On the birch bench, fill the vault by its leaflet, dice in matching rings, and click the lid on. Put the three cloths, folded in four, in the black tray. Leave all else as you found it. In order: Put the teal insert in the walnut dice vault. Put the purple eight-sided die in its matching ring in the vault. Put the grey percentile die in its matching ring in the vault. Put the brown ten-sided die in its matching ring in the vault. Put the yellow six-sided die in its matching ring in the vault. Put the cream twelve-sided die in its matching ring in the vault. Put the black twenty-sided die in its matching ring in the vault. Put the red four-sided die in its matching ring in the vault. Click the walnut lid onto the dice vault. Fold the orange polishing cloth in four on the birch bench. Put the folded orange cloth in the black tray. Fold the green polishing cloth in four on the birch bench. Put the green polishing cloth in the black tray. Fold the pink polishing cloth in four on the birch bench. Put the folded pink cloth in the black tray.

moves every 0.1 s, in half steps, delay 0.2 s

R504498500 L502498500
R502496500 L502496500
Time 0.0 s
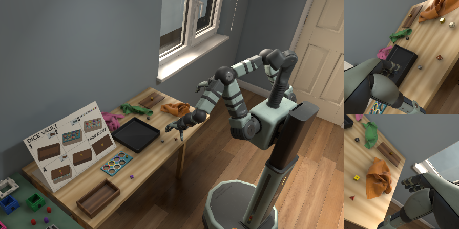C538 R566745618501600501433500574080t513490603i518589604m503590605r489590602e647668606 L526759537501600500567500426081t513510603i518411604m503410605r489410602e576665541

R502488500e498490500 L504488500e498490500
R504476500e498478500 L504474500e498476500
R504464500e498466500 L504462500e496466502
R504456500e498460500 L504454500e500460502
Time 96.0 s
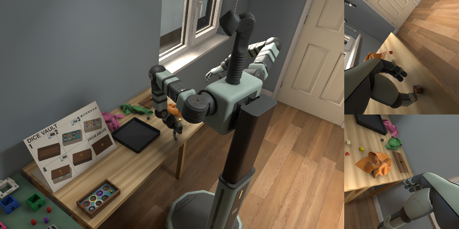C538 R593746664500600500400500508080t513490603i518589604m503590605r489590602e656657621 L531788568500600500444500417036t513485605i520436605m506436605r492466555e497674551

L496510496502504500500
L498510496
L498510496500502500500
L498508496
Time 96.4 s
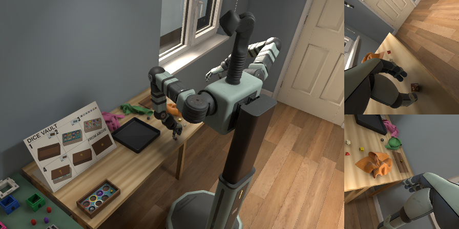C538 R593746664500600500400500508080t513490603i518589604m503590605r489590602e656657621 L530790568500600500442500418036t513485605i520436605m506436605r492466555e496676550

L500508496
L500510496
L500510498
L500508498
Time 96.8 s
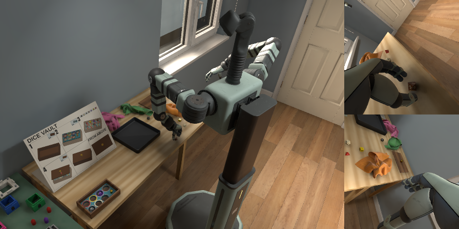C538 R593746664500600500400500508080t513490603i518589604m503590605r489590602e656657621 L530792568500600500442500419036t513485605i520436605m506436605r492466555e496678550

L500508498
L500506498
L500504498
L500504496
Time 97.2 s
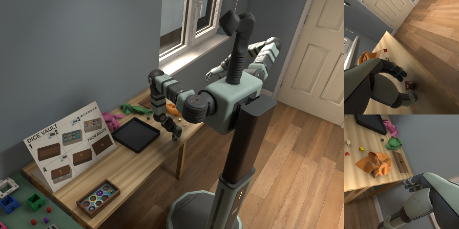C538 R593746664500600500400500508080t513490603i518589604m503590605r489590602e656657621 L530794568500600500442500419036t513485605i520436605m506436605r492466555e496680550

L502504496
L500504498
L500504498
hold
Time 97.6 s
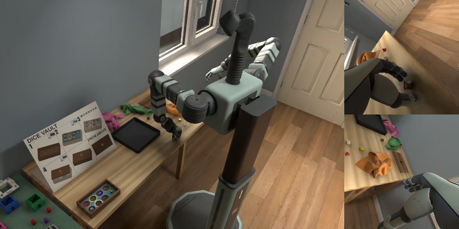C538 R593746664500600500400500508080t513490603i518589604m503590605r489590602e656657621 L530795568500600500442500419036t513485605i520436605m506436605r492466555e496682550

L500502498
L500504498
L500498498
Lm500499500
L500500498
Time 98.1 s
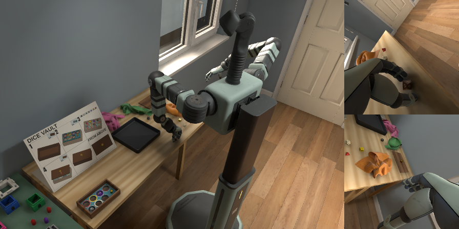C538 R593746664500600500400500508080t513490603i518589604m503590605r489590602e656657621 L530796568500600500442500419036t513485605i520436605m506437605r492466555e496682550

hold
hold
hold
L500498498t500498500i500501500m500501500
L500496498t500495500i500505500m500505500
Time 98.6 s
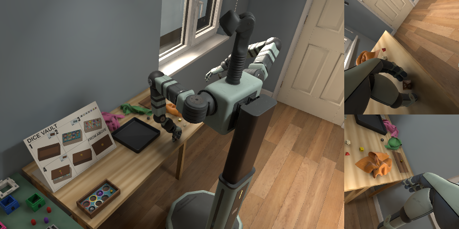C538 R593746664500600500400500508080t513490603i518589604m503590605r489590602e656657621 L530796568500600500442500419037t513485605i520436605m506436605r492466555e496682550

Lt500494500
Lt500495500i500505500m500505500
Lt500495500i500505500m500505500
Lt500495500i500505500m500505500
Lt500495500i500505500m500505500
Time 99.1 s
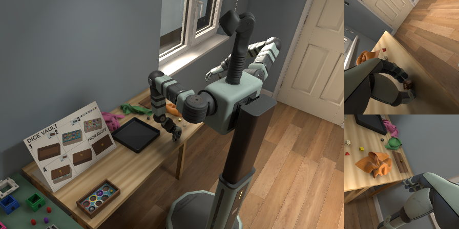C538 R593746664500600500400500508080t513490603i518589604m503590605r489590602e656657621 L530795568500600500442500419026t513480605i520441605m506441605r492466555e496682550

Lt500495500i500505500m500505500
Lt500495500i500506500m500505500
Li500506500m500505500
Lt500498499i500502499m500501499
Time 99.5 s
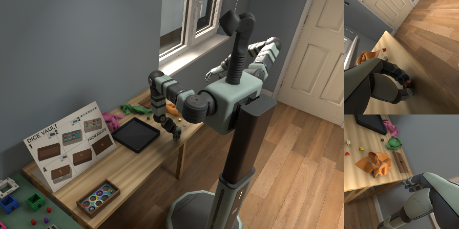C538 R593746664500600500400500508080t513490603i518589604m503590605r489590602e656657621 L530795568500600500442500419015t513474605i520447606m506447605r492466555e496682550

Lt500493498i499503499m500502499
Lt501489496i499503498m500503498r500500498
Li499504499
L500496498t501491498r500500497
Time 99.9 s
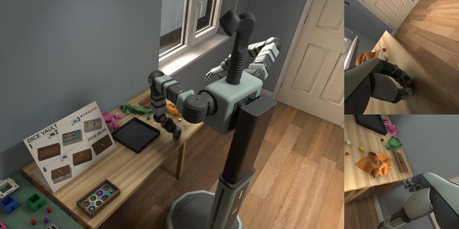C538 R593746664500600500400500508080t513490603i518589604m503590605r489590602e656657621 L530795568500600500442500419013t513474605i520449606m506449605r492466555e496682550

L500492498t501492498i499506498
L500488498t500494499r500500498
L500488496i500504499m499503499r500500498
L500490496r500499498
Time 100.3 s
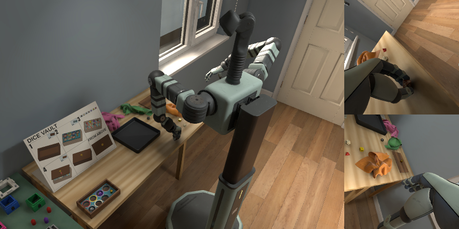C538 R593746664500600500400500508080t513490603i518589604m503590605r489590602e656657621 L530795568500600500442500419011t513473605i520448606m506449605r492466552e496681550

L500494498t501493498
Li499504499
hold
hold
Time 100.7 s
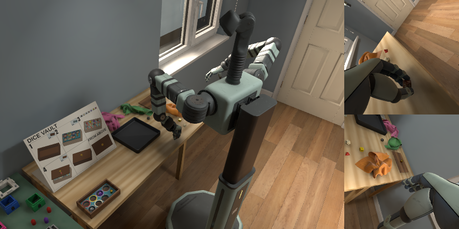C538 R593746664500600500400500508080t513490603i518589604m503590605r489590602e656657621 L530793568500600500442500419012t512473605i521449606m505449605r492466550e496679550

L498478494
L496454490
L489440486500496500500
L485440481500492498500
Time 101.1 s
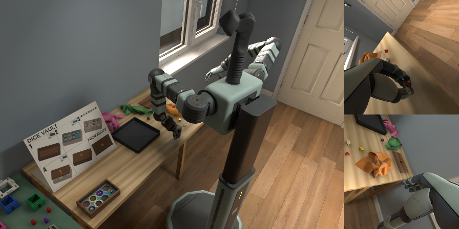C538 R593746664500600500400500508080t513490603i518589604m503590605r489590602e656657621 L530791567500600500442500419011t513473605i520449606m505449605r492465550e496678550

L477458473498482496500
L469482465498474496500
L464496461498468496500
L466500459498466496500
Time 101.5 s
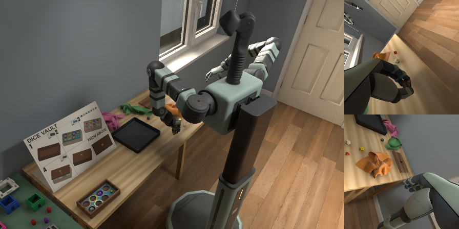C538 R593746664500600500400500508080t513490603i518589604m503590605r489590602e656657621 L527780564501600499447500415011t513473605i520449606m505449605r492465550e493667547

L466500459496466496500
L466498459496468496500
L466500459498468498500
L466500459498468498500
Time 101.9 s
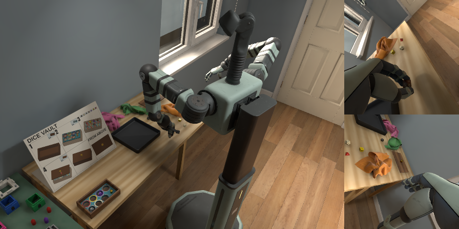C538 R593746664500600500400500508080t513490603i518589604m503590605r489590602e656657621 L519779556504600498470499405011t513472605i520450606m505449605r492465550e485668540

L466500459498466496500
L466500461498466496500
L466500459496468496500
L466498459498468496500
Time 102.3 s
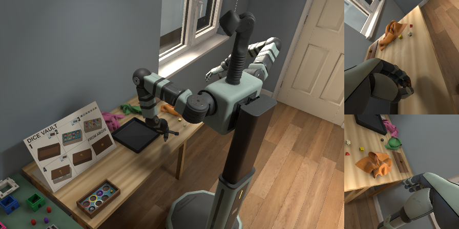C538 R593746664500600500400500508080t513490603i518589604m503590605r489590602e656657621 L512779548507600497493498400010t513472605i520450605m505449605r492465550e478671532

L464500461498468496500
L466500459498466496500
L466500459498466498500
L466500459496468498500
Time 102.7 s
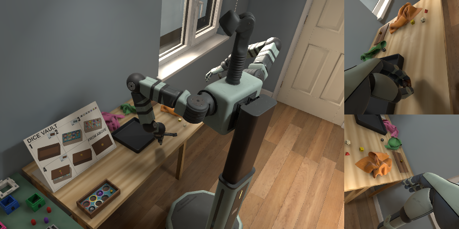C538 R593746664500600500400500508080t513490603i518589604m503590605r489590602e656657621 L505779540511599497517495402010t513472604i520451605m505449605r492465550e473672523

L466500461496468496500
L466500461498466496500
L466498461498466496500
L466498459498468496500
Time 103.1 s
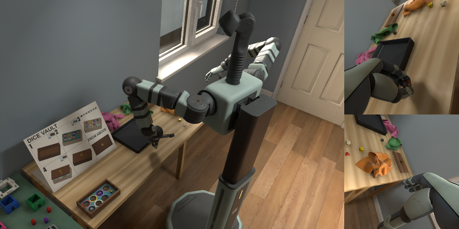C538 R593746664500600500400500508080t513490603i518589604m503590605r489590602e656657621 L498779532514599497540492409010t513472604i520451605m505449605r492465550e469672515

L466500459498468498500
L466500459496468498500
L466500461496468496500
L466500461498466496500t499495499
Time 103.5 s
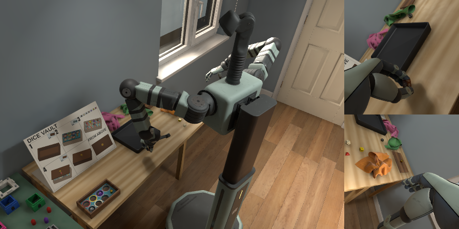C538 R593746664500600500400500508080t513490603i518589604m503590605r489590602e656657621 L490779525517599499561489422010t513472604i520451605m505449605r492465550e467671508

L466500459498466498500
L466498459496468498500
L466498461496468496500
L466500461498466496500e504488508
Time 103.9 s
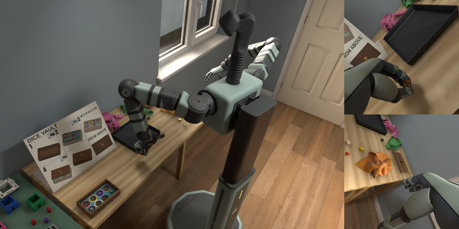C538 R593746664500600500400500508080t513490603i518589604m503590605r489590602e656657621 L483779517519598501578485439010t513472605i520451605m505449605r492465550e467668504

L466500461498466496500e504490508
L468498459496468498500e504488506
L468498459496468498500e502482500
L466500459498466496500e502484500
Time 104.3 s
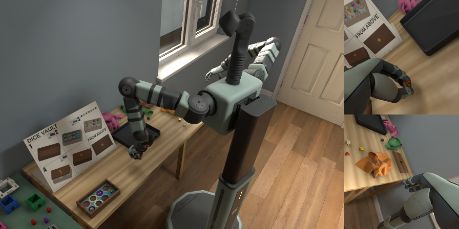C538 R593746664500600500400500508080t513490603i518589604m503590605r489590602e656657621 L476780509522598504590482460010t513472605i520451605m505449605r492465550e467665505

L466500459498466496500e504490506
L466500459496468496500e504490506
L466498461496468498500e502488500
L468498461498466498500e502490500
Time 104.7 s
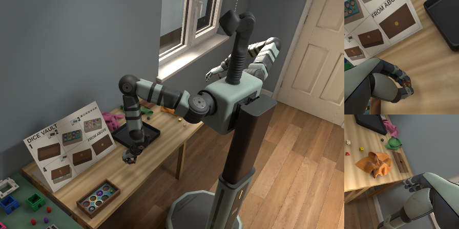C538 R593746664500600500400500508080t513490603i518589604m503590605r489590602e656657621 L469780501523597507596479484010t513472605i520451605m505449605r492465550e468663504

L468500461498466496500
L466500461496468496500
L466498461496468496500
L468498459498466496500
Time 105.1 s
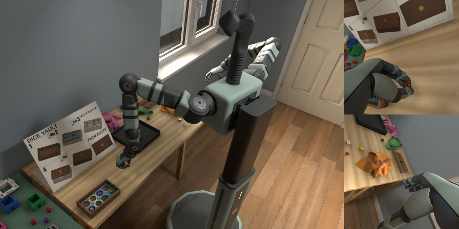C538 R593746664500600500400500508080t513490603i518589604m503590605r489590602e656657621 L462780493523597511597476508010t513472605i520451605m505449605r492465550e468661504

L468500459498466498500
L466500461496468498500
L466498461496468496500
L468498461496466496500
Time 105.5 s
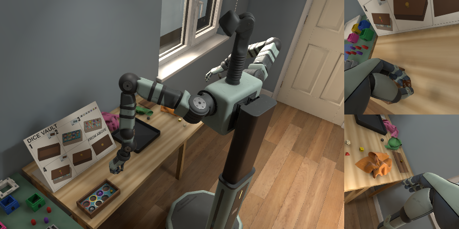C538 R593746664500600500400500508080t513490603i518589604m503590605r489590602e656657621 L454779485522596514591474532010t513472605i520451605m505449605r492465550e468660502

L468500459498466496500
L468502461498468498500
L468508461498472498500
L471518465496476498500
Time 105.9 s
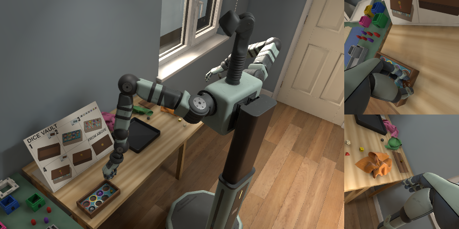C538 R593746664500600500400500508080t513490603i518589604m503590605r489590602e656657621 L447780477522596517580473553010t513472605i520451605m505449605r492465550e468660500

L479530475498486498500
L487534485
L496522490
hold
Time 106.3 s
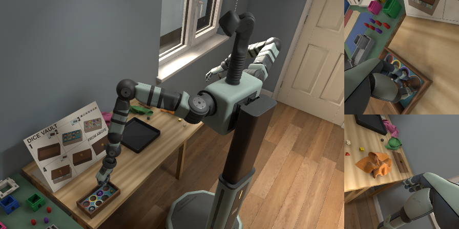C538 R593746664500600500400500508080t513490603i518589604m503590605r489590602e656657621 L441783470520596519569472567010t513472605i520451605m505449605r492465550e466665496

hold
hold
hold
hold
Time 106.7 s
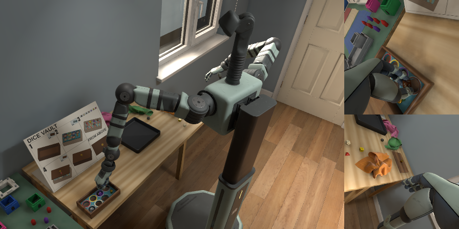C538 R593746664500600500400500508080t513490603i518589604m503590605r489590602e656657621 L440786469520596519569472567010t513472605i520451605m505449605r492465550e466668495

L502500500
hold
L502500500500498500500
hold
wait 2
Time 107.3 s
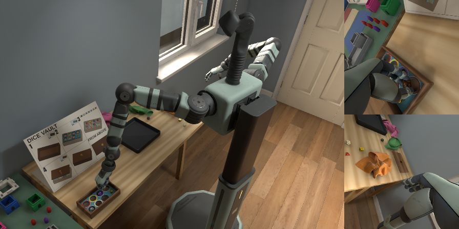C538 R593746664500600500400500508080t513490603i518589604m503590605r489590602e656657621 L440786470520596519569472567010t513472605i520451605m505449605r492465550e466668495

L500502496
L500506496
L500508496
L500506496
L500506496
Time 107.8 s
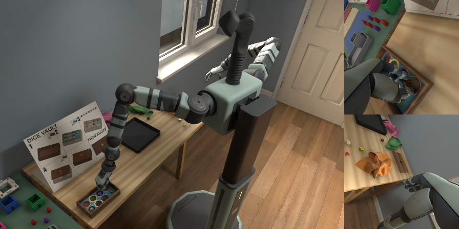C538 R593746664500600500400500508080t513490603i518589604m503590605r489590602e656657621 L440787469520596519569472567010t513472605i520451605m505449605r492465550e465668495

L502506498
L502506498
L502504498
L502504498
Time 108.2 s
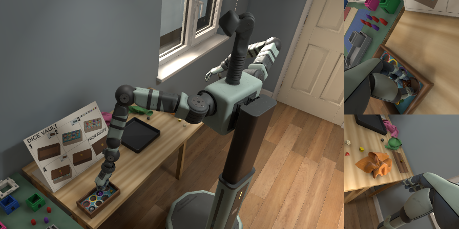C538 R593746664500600500400500508080t513490603i518589604m503590605r489590602e656657621 L440789469520596519569472567010t513472605i520451605m505449605r492465550e465670495

L500504500
L500504500
L502504498
L502504498
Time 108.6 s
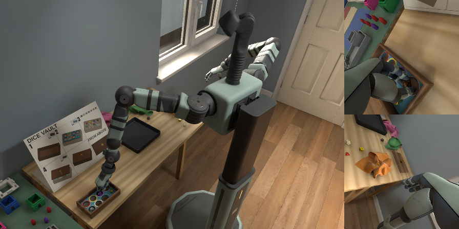C538 R593746664500600500400500508080t513490603i518589604m503590605r489590602e656657621 L440790469520596519569472567010t513472605i520451605m505449605r492465550e465671495

hold
L500504498
L502504498
L502504498
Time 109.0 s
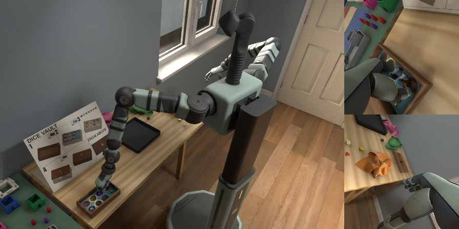C538 R593746664500600500400500508080t513490603i518589604m503590605r489590602e656657621 L440791469520596519569472567010t513472605i520451605m505449605r492465550e465672495

hold
L500502500
hold
L502498498t499493498
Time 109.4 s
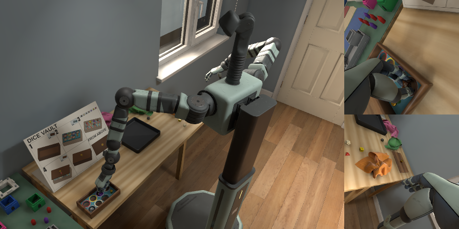C538 R593746664500600500400500508080t513490603i518589604m503590605r489590602e656657621 L440792469520596519569473567010t513473605i520451605m505449605r492465550e465673495

Lm500503499
L500500498t500493498m500504498
Lr500499499
hold
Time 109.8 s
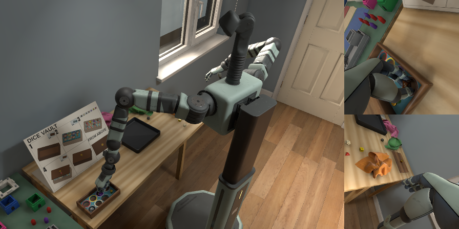C538 R593746664500600500400500508080t513490603i518589604m503590605r489590602e656657621 L440791469520596519569472567010t512472605i520451605m505449605r492465550e465673495

hold
L502498500t501496499m500501500
Lt500498500i500501500
Lt500501500i500501500m500499500
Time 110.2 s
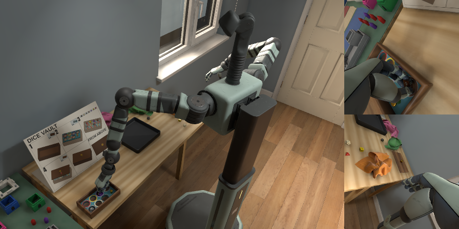C538 R593746664500600500400500508080t513490603i518589604m503590605r489590602e656657621 L440792469520596519569472567008t512471604i520450606m505451604r492465549e465673495

Li500500499
Lm500499500
Lt501500500i500499500m500498500
Lt500502500i499497500m500497500
